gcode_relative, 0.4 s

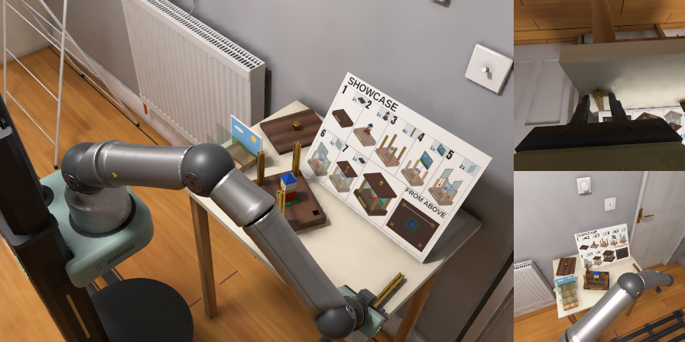R 355 -616 816, 71 3 -70, -5 100 0, 34. Camera -221 -863 1850, 46 51 -72, 74 -67 1

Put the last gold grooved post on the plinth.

G91 G1 X0.0 Y0.0 Z0.0 A0.0 B0.0 C0.0 S0.3
